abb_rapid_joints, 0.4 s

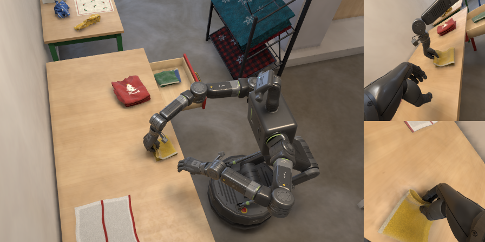R joints 101 4 -93 42 87 -77 24, 655 -33 823, -39 -10 -92, 88 24 -40, 0, tips 15 42 123, 21 57 126, 4 56 124, -13 51 122, -28 54 110. L joints 132 63 -119 115 96 -34 8, 525 186 933, 18 -17 -97, -71 66 -24, 40, tips 15 -20 124, 21 -74 125, 4 -74 125, -13 -75 122, -28 -76 109. Torso joints 173. Base. Camera 796 984 2383, -16 -60 -78, -98 19 6
T_ROB_R: MoveAbsJ [101.4,3.7,-92.6,41.8,87.4,-76.8,23.7], vmax, fine, tool0;
T_ROB_R: g_MoveTo 0.0;
T_ROB_R: Set_thumb [15.4,42.4,122.9];
T_ROB_R: Set_index [21.4,56.8,125.5];
T_ROB_R: Set_middle [3.5,56.3,124.3];
T_ROB_R: Set_ring [-12.6,51.5,121.9];
T_ROB_R: Set_little [-27.6,53.6,109.6];
T_ROB_L: MoveAbsJ [132.5,62.9,-119.0,114.7,96.5,-33.6,8.2], vmax, fine, tool0;
T_ROB_L: g_MoveTo 39.8;
T_ROB_L: Set_thumb [14.6,-19.6,124.2];
T_ROB_L: Set_index [20.8,-74.4,125.2];
T_ROB_L: Set_middle [3.8,-74.4,125.2];
T_ROB_L: Set_ring [-12.6,-75.0,121.8];
T_ROB_L: Set_little [-27.9,-76.4,109.2];
Set_torso [172.8];
Set_base [0.0,0.0,0.0];

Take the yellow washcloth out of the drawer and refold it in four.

T_ROB_R: MoveAbsJ [100.3,-0.9,-92.1,32.1,87.9,-77.3,18.4], vmax, fine, tool0;
T_ROB_R: Set_thumb [17.4,58.3,116.1];
T_ROB_R: Set_index [20.3,44.6,120.8];
T_ROB_R: Set_middle [4.0,52.3,122.4];
T_ROB_R: Set_ring [-12.6,51.4,121.9];
T_ROB_R: Set_little [-27.6,53.5,109.6];
T_ROB_L: MoveAbsJ [132.5,62.8,-119.0,114.7,96.4,-33.6,8.3], vmax, fine, tool0;
T_ROB_L: g_MoveTo 40.0;
T_ROB_L: Set_thumb [14.7,-19.4,124.2];
T_ROB_L: Set_middle [3.8,-74.5,125.1];
T_ROB_L: Set_little [-27.8,-76.6,109.2];
Set_base [0.0,0.2,0.0];
